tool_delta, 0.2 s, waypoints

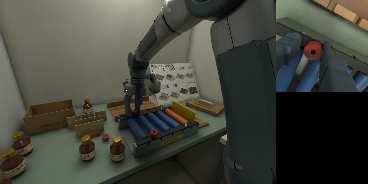R 1 304 542, 0 100 0, 80 0 60, 37. Base. Camera 377, 1 34 94, 100 -3 0

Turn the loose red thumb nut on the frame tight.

R505502500499500467501 B500500500
